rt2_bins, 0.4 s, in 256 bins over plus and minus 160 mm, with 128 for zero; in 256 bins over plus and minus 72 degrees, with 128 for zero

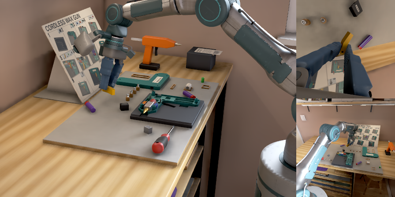R 725 -197 69, 12 25 -96, 40 87 28, 14. Base. Camera 201 1349 628, 22 -91 -35, -97 -25 5

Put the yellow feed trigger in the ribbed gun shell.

0 48 130 139 130 128 146 255 128 128 128
